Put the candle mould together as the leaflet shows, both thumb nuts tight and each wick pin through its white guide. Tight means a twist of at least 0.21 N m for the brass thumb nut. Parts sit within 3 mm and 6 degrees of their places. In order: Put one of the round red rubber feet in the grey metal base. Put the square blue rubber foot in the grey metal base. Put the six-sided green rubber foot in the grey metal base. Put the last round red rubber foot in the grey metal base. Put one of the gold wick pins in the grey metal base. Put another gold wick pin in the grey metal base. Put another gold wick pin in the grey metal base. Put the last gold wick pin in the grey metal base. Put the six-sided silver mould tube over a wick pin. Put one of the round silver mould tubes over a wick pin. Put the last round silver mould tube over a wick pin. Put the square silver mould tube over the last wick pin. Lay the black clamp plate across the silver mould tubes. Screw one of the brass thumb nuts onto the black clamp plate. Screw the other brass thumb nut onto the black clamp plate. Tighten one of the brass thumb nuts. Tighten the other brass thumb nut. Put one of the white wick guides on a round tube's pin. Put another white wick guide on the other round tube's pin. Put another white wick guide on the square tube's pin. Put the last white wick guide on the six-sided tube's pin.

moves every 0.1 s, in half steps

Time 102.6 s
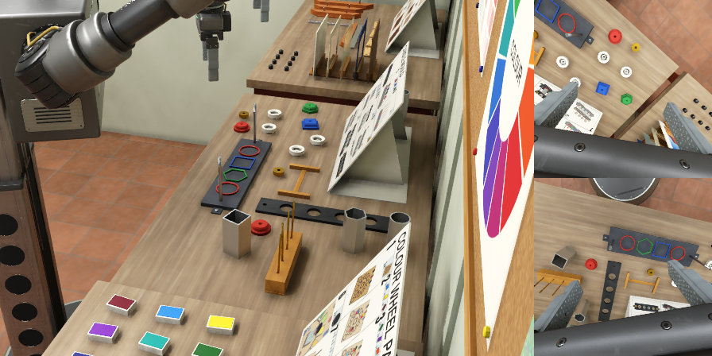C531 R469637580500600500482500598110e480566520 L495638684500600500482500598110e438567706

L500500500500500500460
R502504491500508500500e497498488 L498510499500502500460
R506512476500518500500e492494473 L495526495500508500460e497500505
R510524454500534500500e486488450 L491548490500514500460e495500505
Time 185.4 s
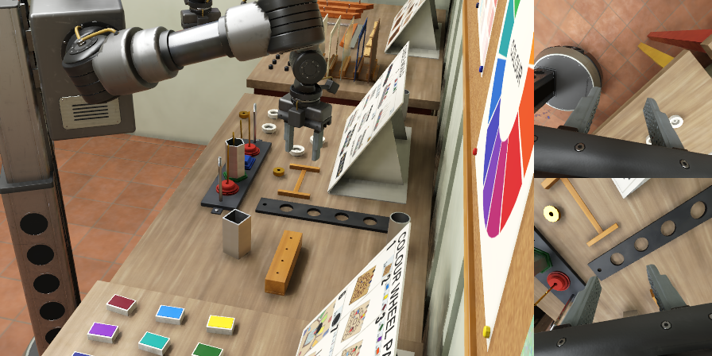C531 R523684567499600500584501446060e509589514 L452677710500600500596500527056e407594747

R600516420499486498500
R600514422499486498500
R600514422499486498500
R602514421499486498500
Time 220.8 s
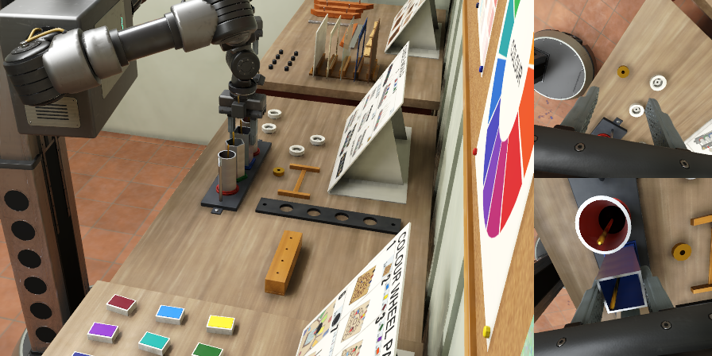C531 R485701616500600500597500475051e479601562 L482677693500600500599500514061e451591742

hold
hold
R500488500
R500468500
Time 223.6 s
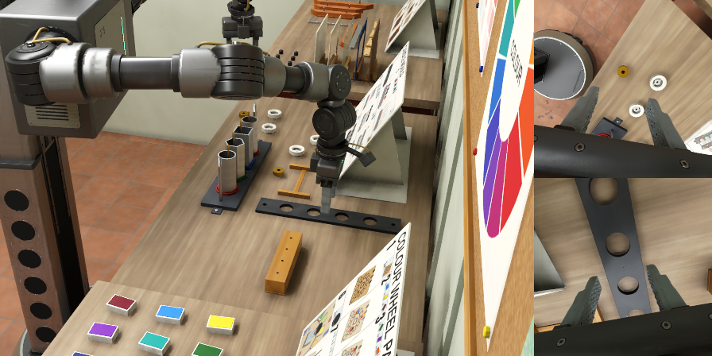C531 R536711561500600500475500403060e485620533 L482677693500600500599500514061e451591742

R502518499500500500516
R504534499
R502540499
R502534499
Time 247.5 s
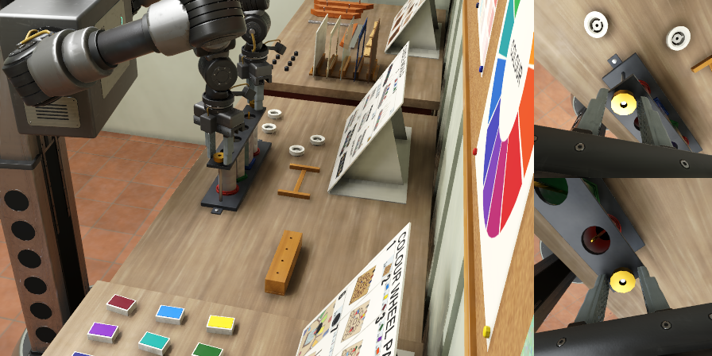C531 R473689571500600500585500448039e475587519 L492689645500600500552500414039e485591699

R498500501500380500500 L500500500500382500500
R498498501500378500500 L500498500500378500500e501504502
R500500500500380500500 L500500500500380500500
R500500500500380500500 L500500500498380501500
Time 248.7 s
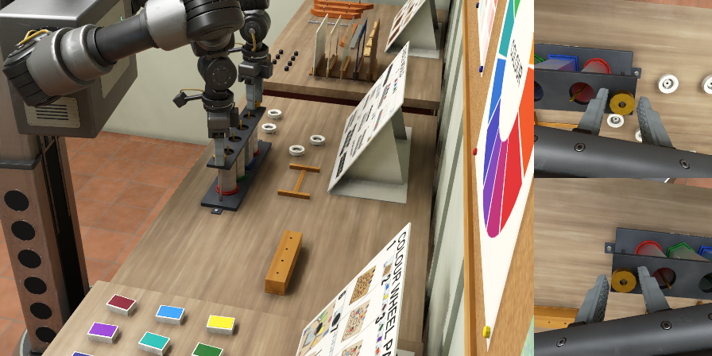C531 R473688571500600500492500600039e475585520 L492688645500600500539500592039e486594700

hold
R500500500500502500462 L500500500500502500462
R498500501500508500500 L500500500500508500500
R498500501500522500500 L500500500500522500500
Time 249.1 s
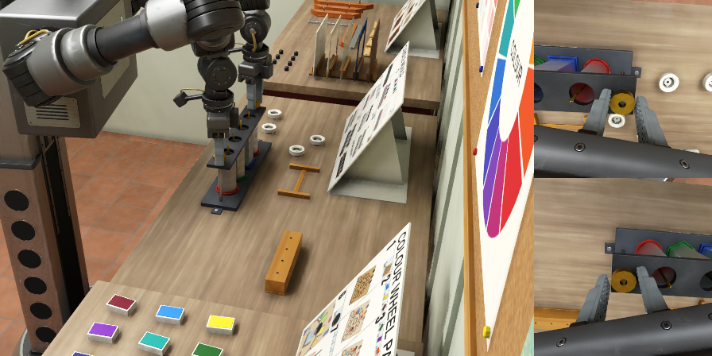C531 R473688571500600500497500600030e475585520 L492688645500600500543500590029e486594701

R500500500500560500500 L500500500500560500500
R502500499500596500500e500500500 L500500500500596500500e498492499
R502500499500616500500 L500500500499616498500
R501500498500620500500 L500500500499620498500
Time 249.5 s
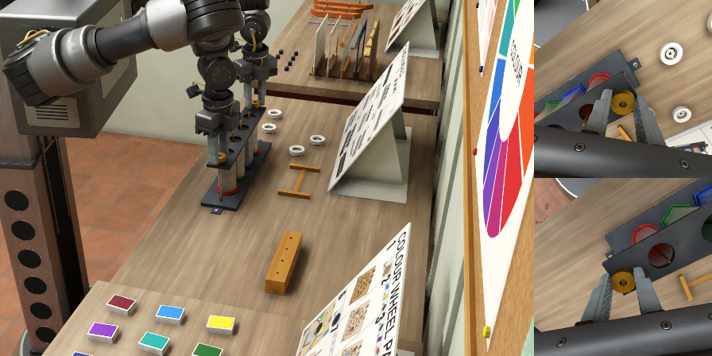C531 R473688571500600500561500579029e475585520 L492688645500600499591500541029e486594700

R499500498500622500500e501502498 L500500500500622500500e499492496
R499500498500620500500 L498500501502620499500
R499500498500618500500 L498500501501618498500
R499500498500620500500e499502498 L498500501500620500500e499492496
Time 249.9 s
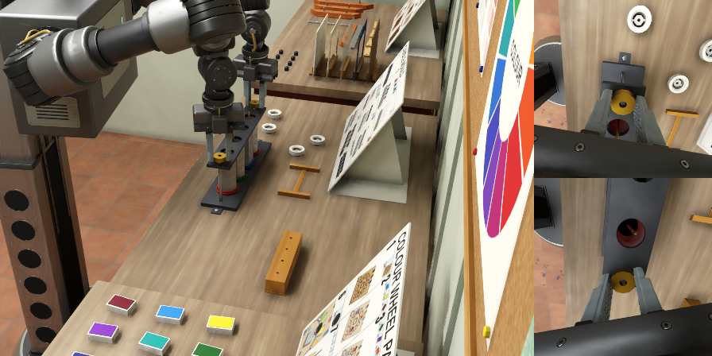C531 R473688572500600500600500503029e475586519 L492689645500600500590500456029e486592700

R499500496500620500500 L498500501500620500500
R499500496500620500500 L498500501499620498500
R497500497500618500500e499502498 L498500501499618498500e498494499
R497500497500618500500 L498500501500618500500
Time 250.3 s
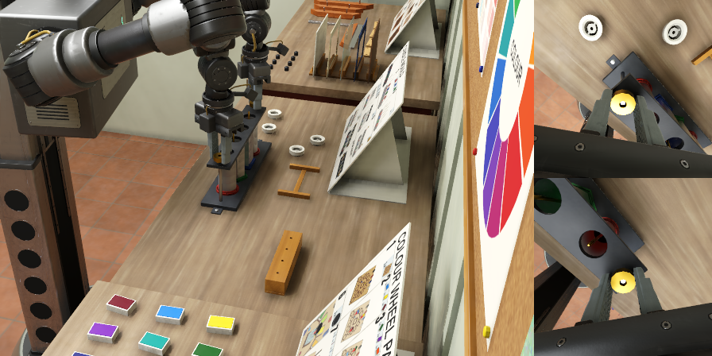C531 R473689571500600500566500425029e475587519 L492689645500600500523500403029e485591699

R497500497500618500500 L498500501500618500500
R498500499501620502500e502502499 L498500501500620500500e498494499
R498500499501620502500 L498500501499620498500
R496500499500620500500 L498500501499620498500
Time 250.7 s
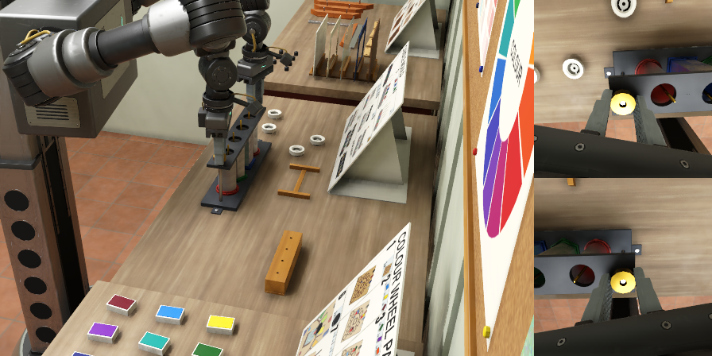C531 R473689571500600500484500401029e476587519 L492689645500600500439500420029e485590698

R496500499500620500500e501504498 L499500502500620500500e499492496
R496500499500620500500 L499500502500620500500
R496500501500620500500 L499500502502620499500
R496500501500622500500e501502496 L499500502502622499500
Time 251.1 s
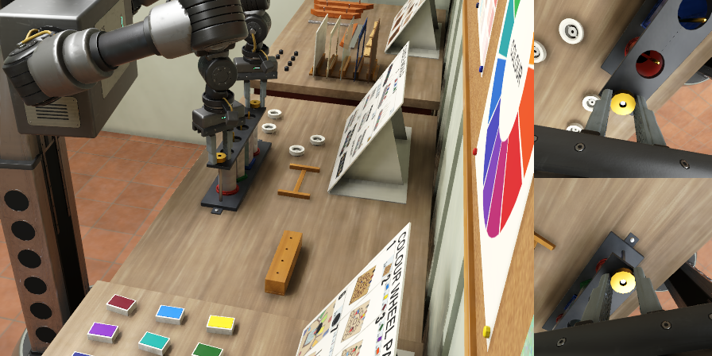C531 R473689571500600500414500449029e476589518 L492689645500600500400500495029e485589698

R498500501502620499500 L499500502500620500500e496492495
R498500501502620499500 L499500502500620500500
R498500501500620500500 L499500502499620498500
R498500501500622500500e502502499 L499500502499622498500e499492496
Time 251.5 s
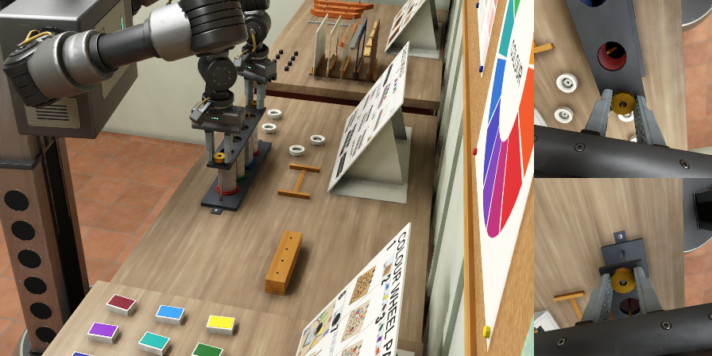C531 R473689571500600500406500535029e476590518 L492689645500600500433500574029e484588697

R498500501500620500500 L499500502500620500500
R500500500500612500500 L501500502500612500500
R500500500500570500500 L501500502500570500500
R500500500500526500500 L500500500500526500500
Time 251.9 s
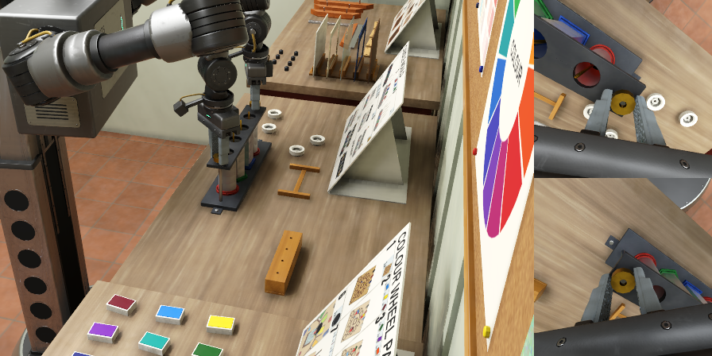C531 R473689571500600500446500584029e477590517 L492689645500600500491500600029e484587697

hold
hold
R500500500500492500515e497494503 L501500502500492500515
R500500500500478500510e497492503 L501500502500478500510
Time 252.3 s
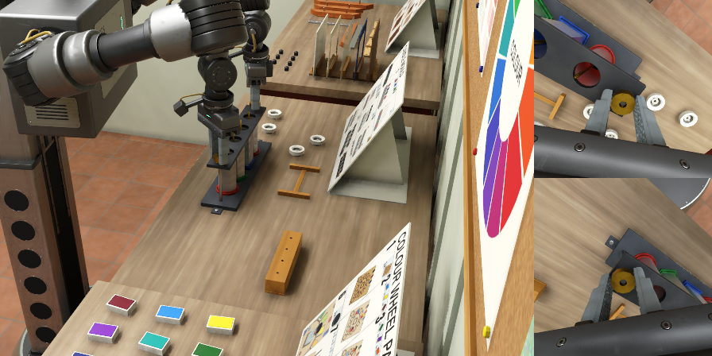C531 R473689571500600500443500582029e476590517 L492689645500600500488500599029e484587697

R500500500500440500500 L501500502500440500500e499500498
R500500500500404500500 L500500500500402500500
R500500500500384500500 L499500498500384500500
R500500500500380500500e499496502 L498500499500380500500e501504502
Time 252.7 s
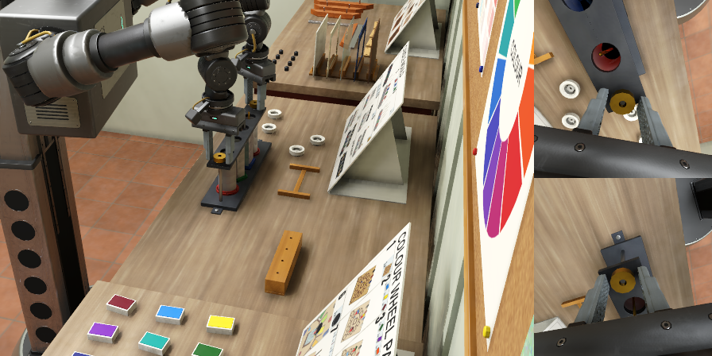C531 R473689571500600500403500526039e476590518 L492689645500600500427500568039e485588697

R500500500500380500500 L500498500500380500500
R498500501500380500500 L500498500500380500500
R500500500500382500500e499494502 L500500500500382500500e501506504
R500500500500382500500 L500500500500380500500
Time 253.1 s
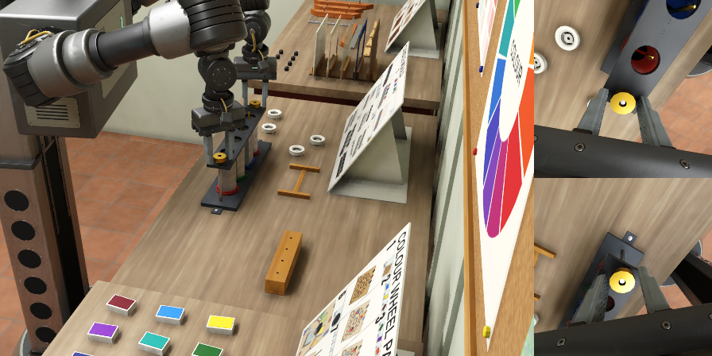C531 R473689571500600500419500442039e476589518 L492689645500600500401500486039e485589698

R500500500500380500500 L500500500500378500500
R500500500500380500500e499496502 L498500501500380500500e501504502
R500498500500380500500 L500500500500380500500
R500498500500382500500 L499500498500382500500
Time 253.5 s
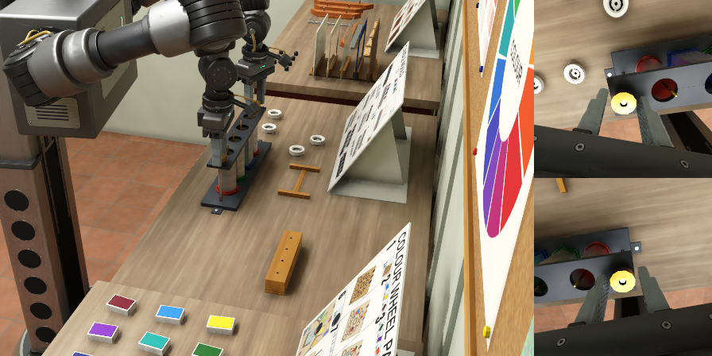C531 R473689571500600500493500400039e476588519 L492689645500600500448500415039e485590699

R500500500500382500500e499494502 L500500500500382500500e502504501
R500500500500380500500 L500500500500380500500
R500500500500380500500 L500500500500380500500
R498500501500380500500e498496501 L498500501500380500500e502504501
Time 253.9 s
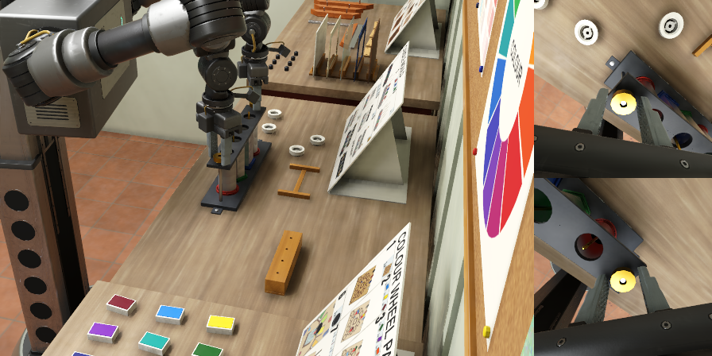C531 R473689571500600500572500431039e476587519 L492689645500600500532500405039e486591699

R500500500500380500500 L500500500500380500500
R500500500500378500500 L500498500500378500500
R500500500500382500500e498494501 L500500500498380501500e501504504
R500500500500380500500 L500500500498378501500
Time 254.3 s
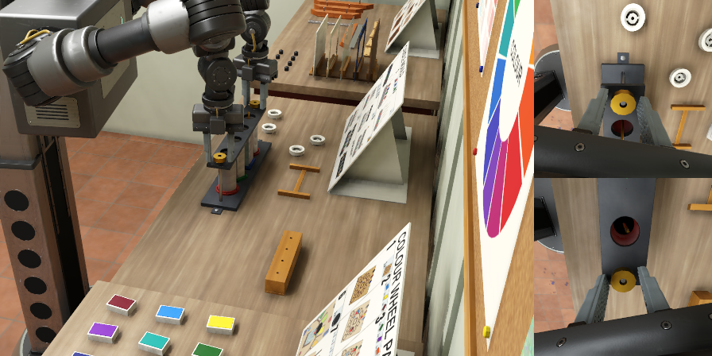C531 R473689571500600500599500512039e475586520 L492689645500600500594500466039e486592700

R500500500500380500500 L500500500500380500500
R498500501500382500500e498496501 L498500501501382502500e502504499
R500500500500380500500 L499500498501380502500
R499500498500378500500 L500500500500380500500
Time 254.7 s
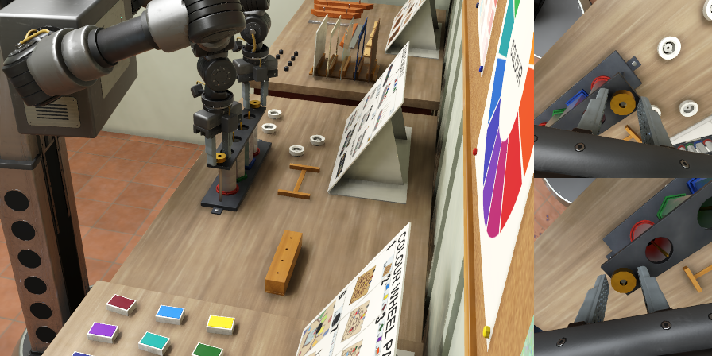C531 R473689571501600500554500584039e475586520 L492689645500600500586500550039e486593700

R500500500500378500500e496494501 L500500500500378500500e501504502
R500498500498388501500 L500500500500388500500
R500498500498428501500 L500498500500428500500
hold
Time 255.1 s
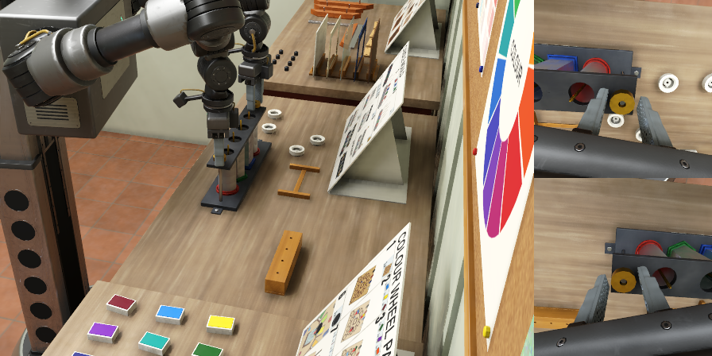C531 R473689571500600500492500600039e475585520 L492689645500600500539500592039e486594700

L499500498498496501500
hold
R500500500500502500462 L498500501500502500462
R500500500500508500500 L498500501500508500500
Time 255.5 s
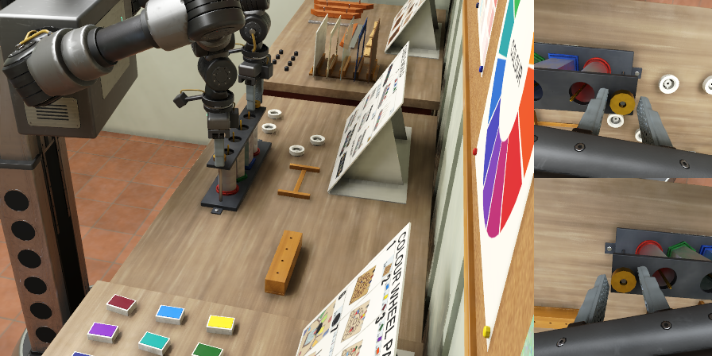C531 R473689571500600500494500600038e475585520 L492689645500600500539500592039e486595701

R498500501500520500500 L500500500500522500500
R498500501500558500500 L500500500500560500500
R500500500500598500500e501500498 L500500500502598499500e499492496
R500500500502618499500 L500500500500616500500
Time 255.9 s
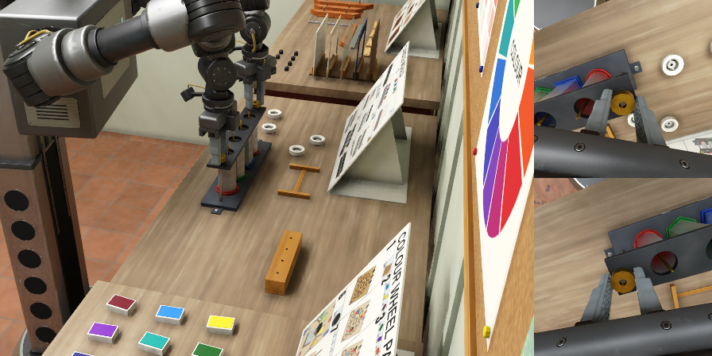C531 R473689571500600500543500590029e475585520 L492689645500600500580500561029e486594700

R499500498502620499500 L500500500500618500500e499492496
R499500498500620500500 L500500500499620498500
R499500498500620500500e500500500 L500500500499622498500
R499500498500620500500 L500500500500620500500
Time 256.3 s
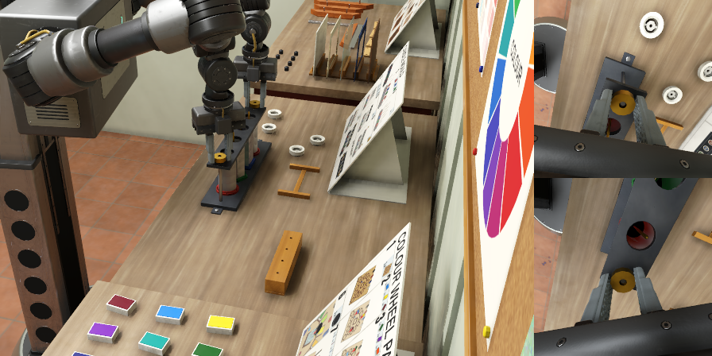C531 R473689571500600500597500524029e475586519 L492689645500600499597500477029e486593700

R499500498500620500500 L498500501502620499500e500490492
R499500498500620500500 L498500501501620498500
R499500498500618500500e500502500 L498500501499618498500
R498500499500620500500 L498500501500620500500
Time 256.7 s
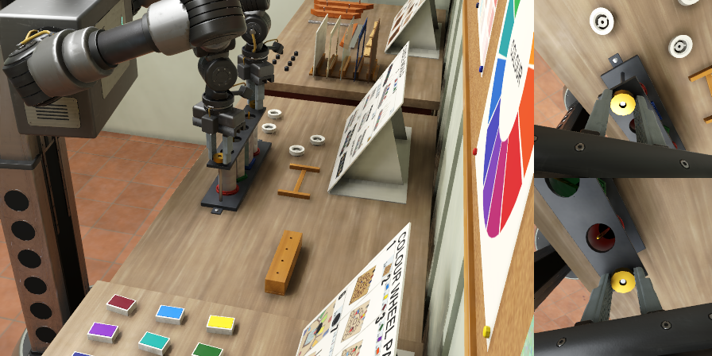C531 R473689571500600500581500441029e475587519 L492689645500600500545500411029e486592699

R498500499500620500500 L498500501500620500500e498490499
R498500499500620500500 L498500501500620500500
R498500499500618500500e501502498 L498500501500618500500
R498500499500620500500 L498500501500620500500
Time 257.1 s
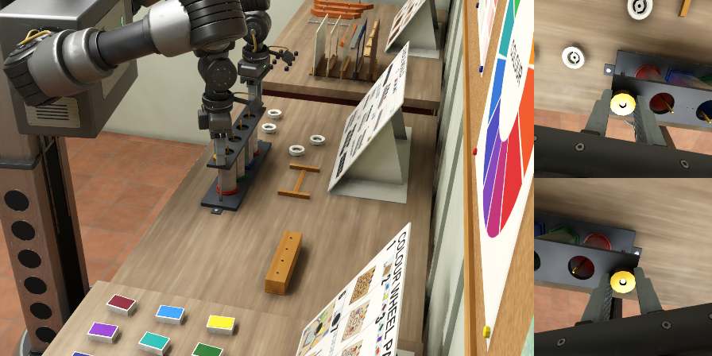C531 R473689571500600500506500400029e476588519 L492689645500600500460500409029e485590699

R498500499500620500500 L498500501499620498500e498492499
R498500499501620502500 L499500502499620498500
R498500499501620502500e499500498 L499500502502620499500
R498500499500620500500 L499500502502620499500
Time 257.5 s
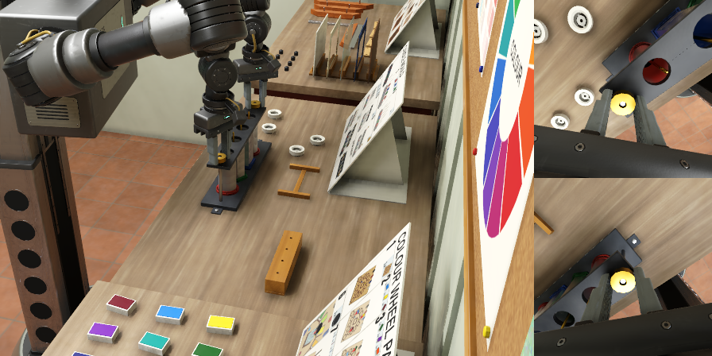C531 R473689571500600500426500432029e476589518 L492689645500600500404500473029e485589698

R498500501500618500500 L499500502502618499500e499492496
R498500501500620500500 L499500502499620498500
R498500501500620500500 L499500502499620498500e497490497
R498500501500620500500 L499500502499620498500
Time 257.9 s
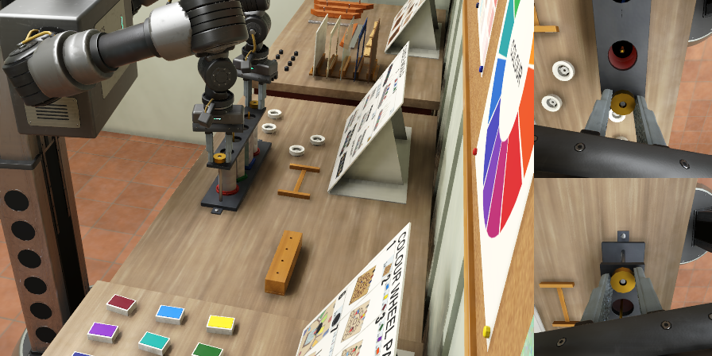C531 R473689571500600500401500513029e476590518 L492689645500600499418500557029e485588697

R498500501500622500500e500500500 L499500502501620498500
R498500501500620500500 L501500502502620499500
R498500501500612500500 L501500502500612500500
R500500500500570500500 L501500502500570500500e499492496
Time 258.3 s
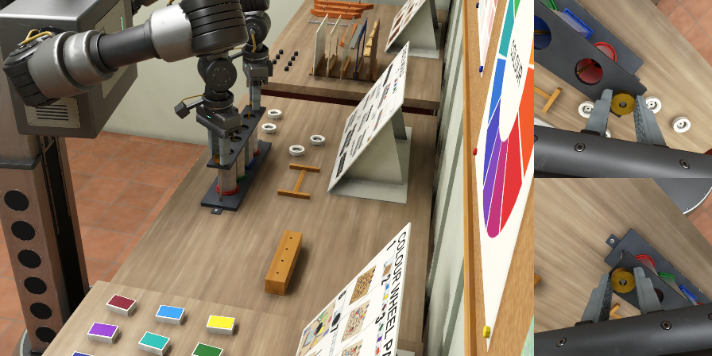C531 R473689571500600500442500582029e476590518 L492689645500600500485500599029e484587697

R500500500500526500500 L501500502500526500500
hold
hold
R500500500500492500514 L501500502500492500514
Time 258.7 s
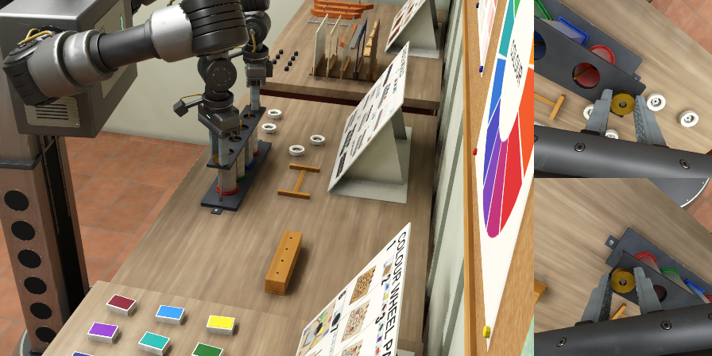C531 R473689571500600500446500584029e477591518 L492689645500600500490500600029e484586696

R500500500500478500509 L501500502500478500510
R500500500500440500500e498494499 L501500502500440500500
R500500500500404500500 L500500500500402500500
R498498501500384500500 L500498500500382500500
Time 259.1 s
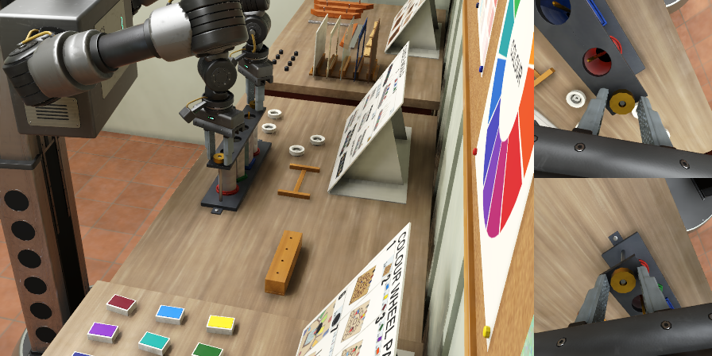C531 R473689571500600500412500547038e476590518 L492689645500600500443500582039e485587697

R498498501500380500500e499494502 L500498500500380500500e501504502
R500500500500378500500 L500500500500380500500
R500500500500378500500 L499500498500378500500
R500500500500382500500e499494504 L500500500500380500500e501504502
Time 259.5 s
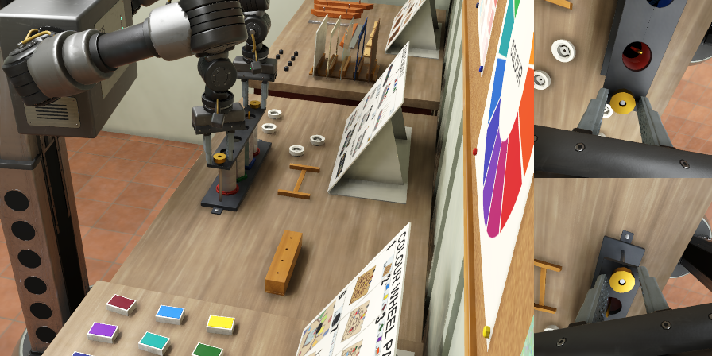C531 R473689571500600501408500461038e476590518 L492689645500600500400500507039e485589698

R500500500500380500500 L500500500500380500500
R500500500499380498500 L498500501500382500500
R500500500500380500500e499494504 L498500499500380500500e501506504
R500500500500382500500 L500500500500382500500
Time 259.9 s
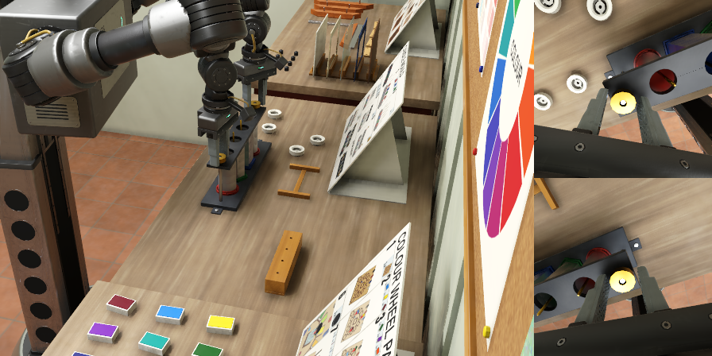C531 R473689571500600500472500404038e476588518 L492689645500600500431500427039e485590698

R500500500500380500500 L500500500500380500500e501502502
R500500500500382500500 L500500500500382500500
R500498500500382500500 L499498498500382500500
R500500500500380500500e497492503 L500500500500380500500e501504502
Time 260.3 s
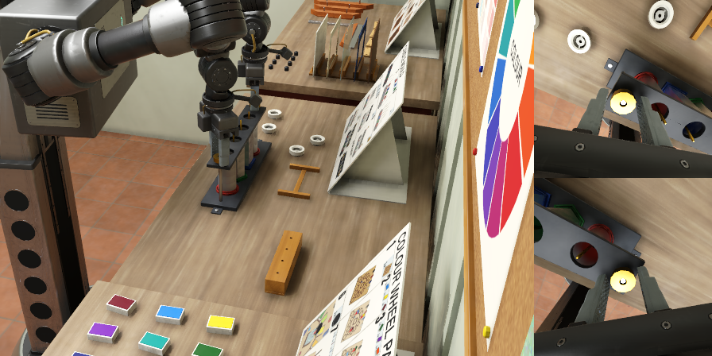C531 R473689571500600500556500417038e476588519 L492689645500600500512500401039e486591699

R500500500500382500500 L500500500500380500500
R500500500499380498500 L500500500500380500500
R498500501500380500500 L500500500500382500500e501504504
R499500498500382500500 L500500500500382500500
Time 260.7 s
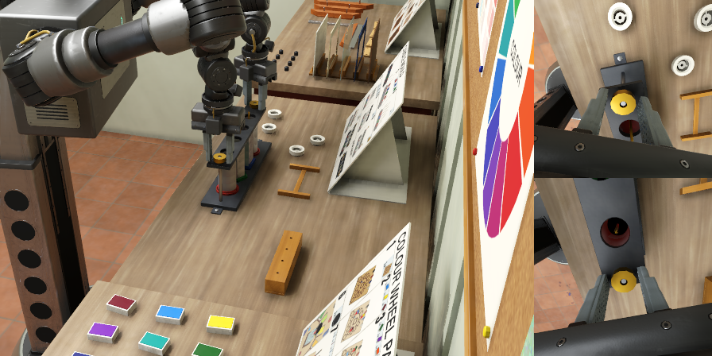C531 R473689571500600500600500490038e475587519 L492689645500600500584500446039e486592699

R500498500500380500500e498492501 L500500500500380500500
R500500500500380500500 L498500501500380500500
R500500500500382500500e499494502 L498500501498382501500e499504502
R500500500500380500500 L500500500498380501500
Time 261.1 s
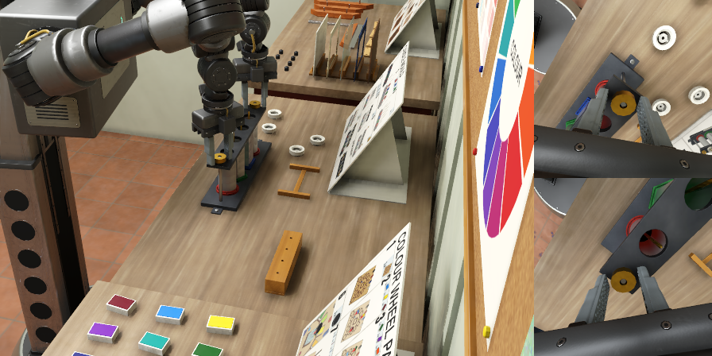C531 R473689571500600500571500570038e475586520 L492689645500600500595500530039e486593700

R500500500500380500500 L502498499500380500500
R500500500500382500500e499494502 L499500498501382502500e502504499
R500500500500390500500 L500500500501390502500
R500498500498428501500 L500500500500428500500
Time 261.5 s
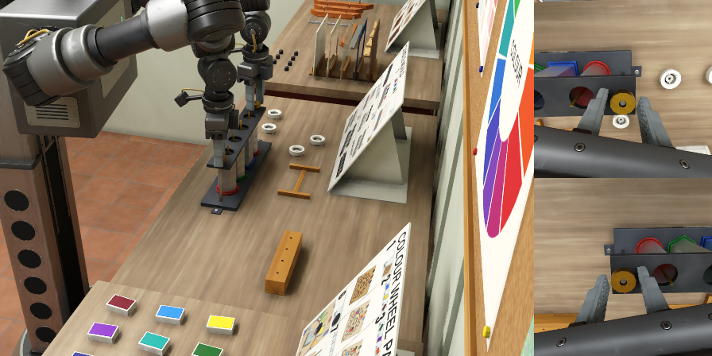C531 R473689571500600500497500600038e475585520 L492689645500600500543500590039e486594700

hold
R500500500500496500500
hold
hold
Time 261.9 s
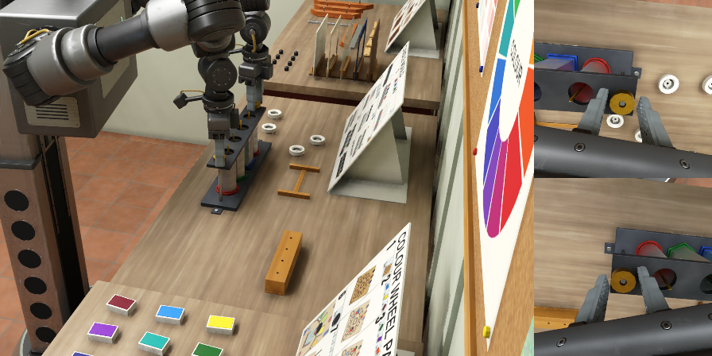C531 R473689571500600500492500600038e475585520 L492689645500600500539500592039e486595700

R500500500500508500462 L500500500500508500462
R498500501500522500500 L498500501500522500500
R498500501500560500500 L498500501500560500500
R500500500500598500500e500500500 L498500501500596500500e498492499
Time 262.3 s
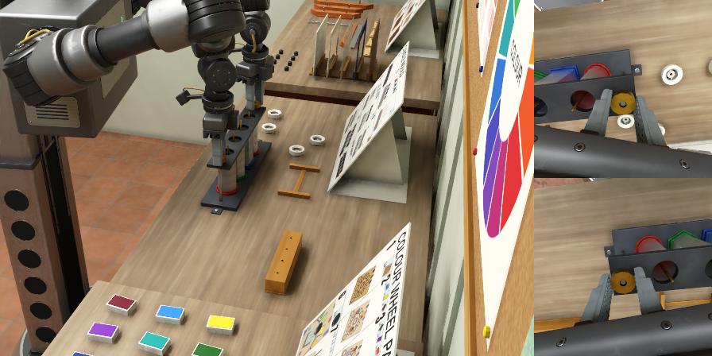C531 R473689571500600500523500597029e475586520 L492689645500600500565500576029e486595700

R499498498500616500500 L498500501500616500500
R499498498500618500500 L498500501500620500500
R499498498500620500500e499502498 L498500501502620499500e499492496
R499498498500622500500 L498500501502620499500
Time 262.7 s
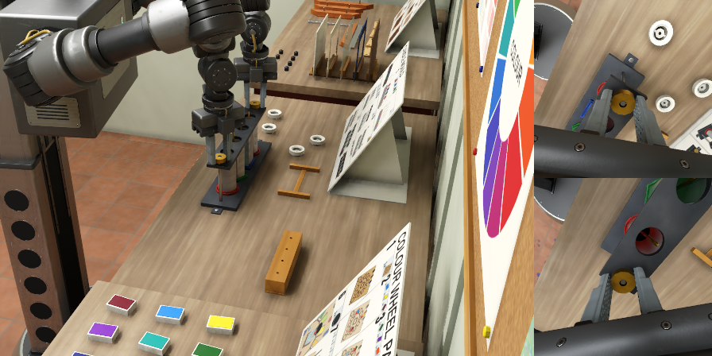C531 R473689572500600500589500545029e475586520 L492689645500600500600500499029e486593700

R499500498500620500500 L498500501500618500500
R499500498500620500500e502502499 L498500501500620500500e498492499
R499498498500620500500 L498500501499620498500
R499498498500622500500 L498500501499622498500
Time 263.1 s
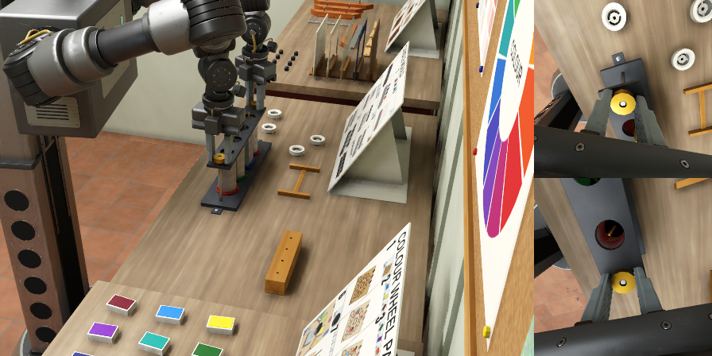C531 R473689572500600500591500459029e476587519 L492689645500600500563500422029e486592699

R497498497500618500500e499502498 L498500501500618500500e498492499
R498498499500618500500 L498500501500618500500
R498498499500620500500 L498500501500620500500
R498498499501620502500e500502500 L498500501499622498500e498494499
